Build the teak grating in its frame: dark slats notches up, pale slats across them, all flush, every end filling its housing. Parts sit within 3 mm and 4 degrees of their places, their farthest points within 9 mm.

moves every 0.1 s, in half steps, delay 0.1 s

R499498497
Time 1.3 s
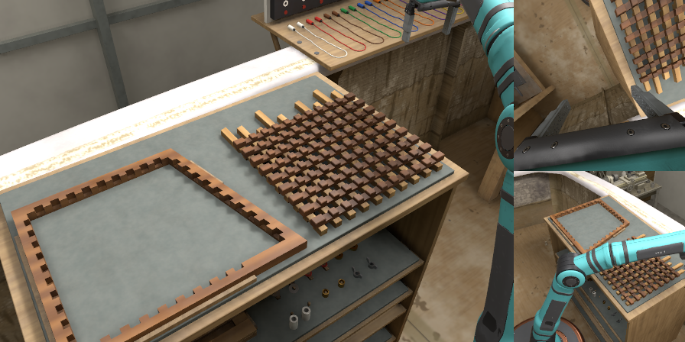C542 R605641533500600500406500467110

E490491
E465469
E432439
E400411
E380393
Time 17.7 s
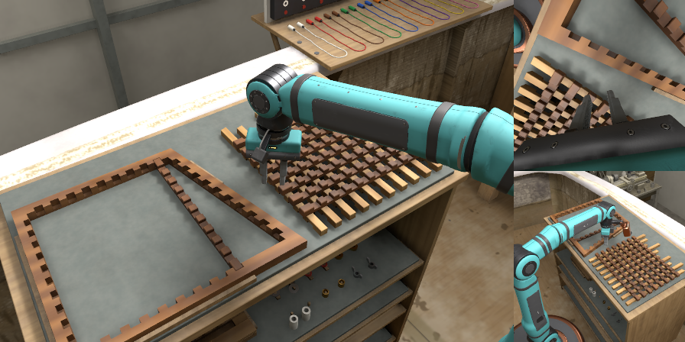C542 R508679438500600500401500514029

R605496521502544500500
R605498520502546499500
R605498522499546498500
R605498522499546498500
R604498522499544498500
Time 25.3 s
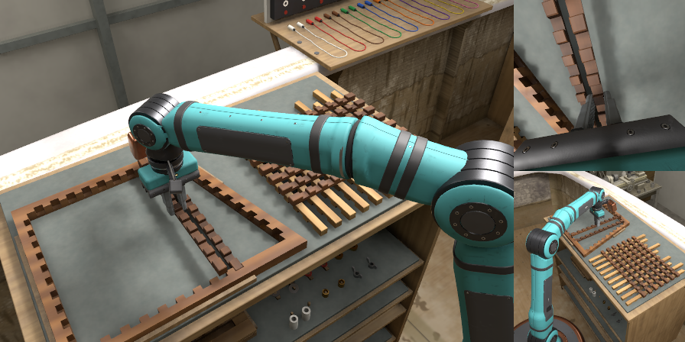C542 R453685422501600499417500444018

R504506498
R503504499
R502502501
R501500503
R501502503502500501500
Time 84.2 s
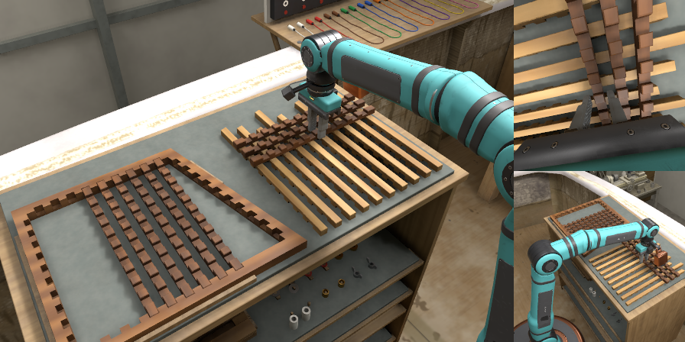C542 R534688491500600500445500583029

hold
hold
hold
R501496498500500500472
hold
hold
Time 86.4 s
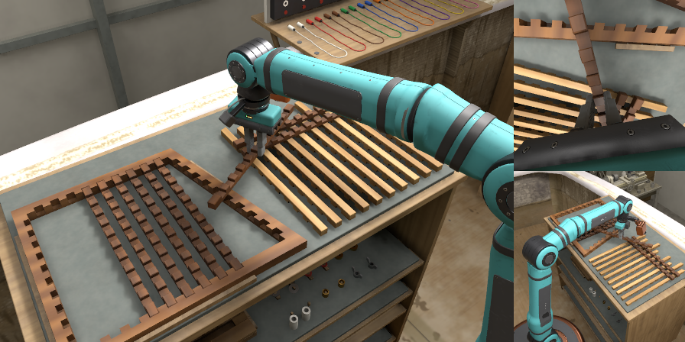C542 R493677459501600500410501543018

R394498411501458502500
R394498413500458500500
R393498414498460500500
R394496413498460502500
R392498413498460502500
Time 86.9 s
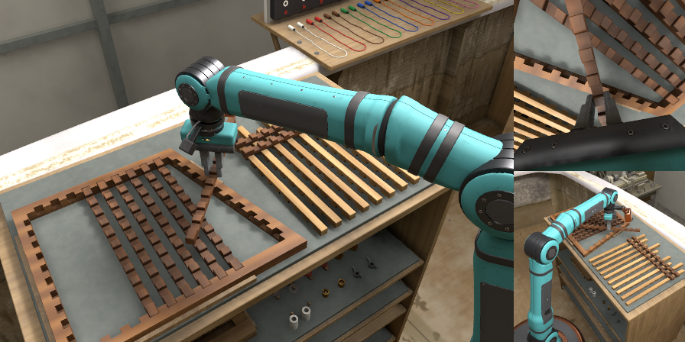C542 R470677440501600501401501513018

R393496411498458502500
R393498413498458500500
R394498412498460500500
R393498413498460502500
R394498412498460502500
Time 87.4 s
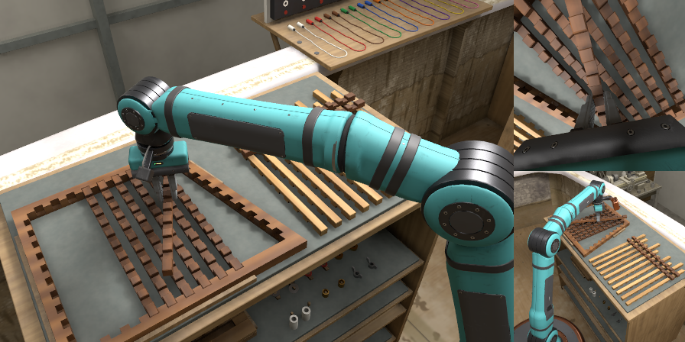C542 R447677422501600500402501482018

R393500413498458501500
R397506414498460501500
R401514418497462501500
R418524430499468502500
R443534450500478500500
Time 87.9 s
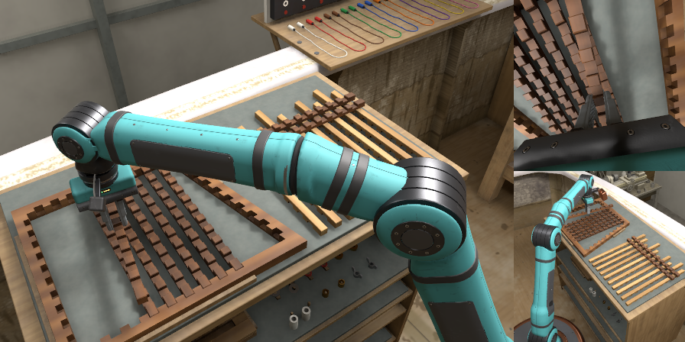C542 R424678404501600499411500454018

R468534472500488500500
R487526487
R496516495499498502500
R501508498
hold
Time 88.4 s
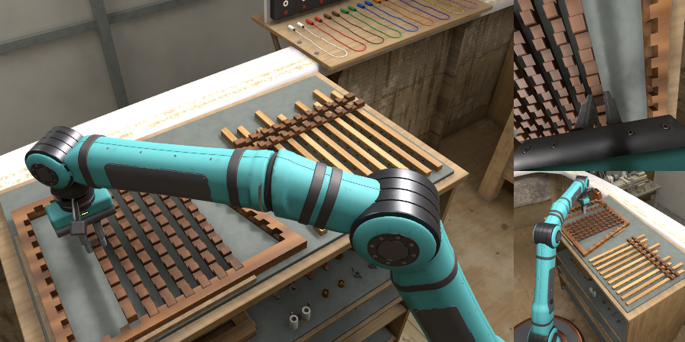C542 R416685397501600499417500445018

hold
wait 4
R504496501
hold
hold
hold
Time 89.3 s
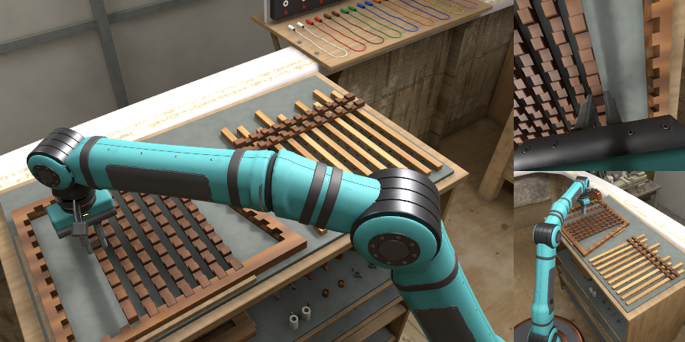C542 R416686397501600499417500445018

hold
R502500497
R502504497
R501506498
R502504501
R501502503
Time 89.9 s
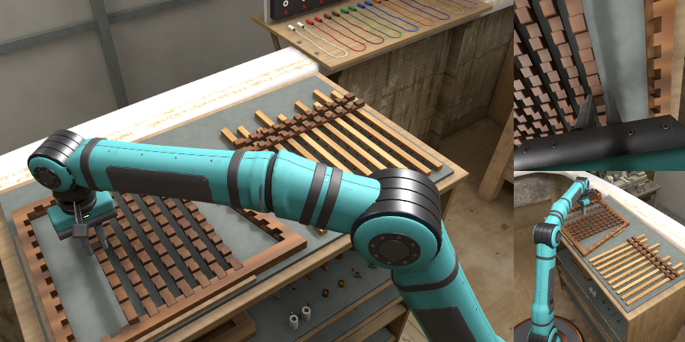C542 R416687397501600499417500445018

R501500503
R501502503502500501500
R502504501503500502500
R503508499
R501510498
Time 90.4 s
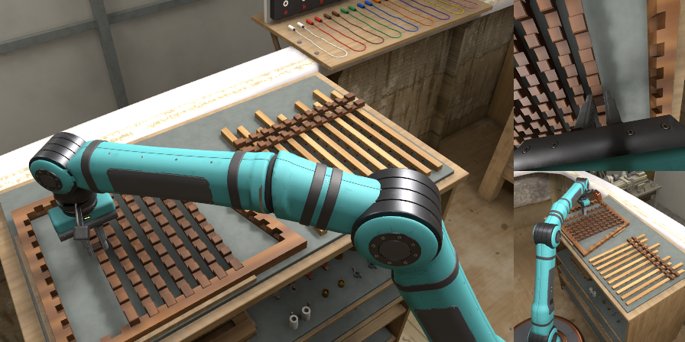C542 R416688398500600500417500445018

R501514498
R501518498
R503522499
R503522499
R503522499
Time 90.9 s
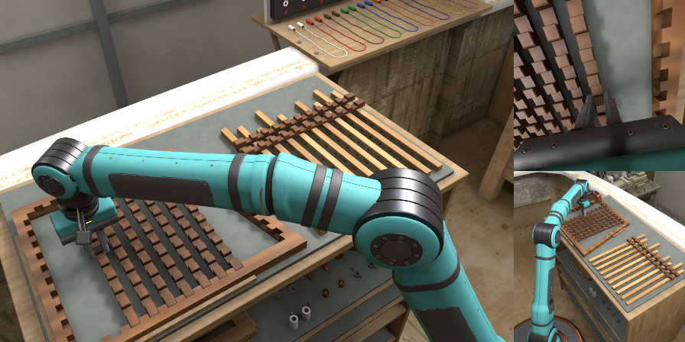C542 R416691397500600500417500445018

R503518499
hold
hold
R501508498
R501502498
hold
hold
hold
R503496499
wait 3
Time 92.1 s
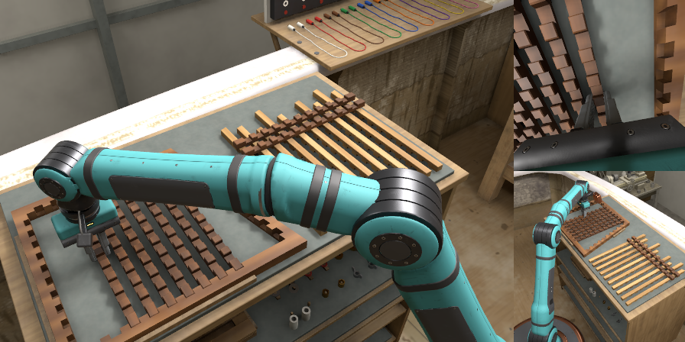C542 R416692397500600500417500445018

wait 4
R503496499500500500511
hold
hold
hold
R502492497
R501472498
R504450501500502500500
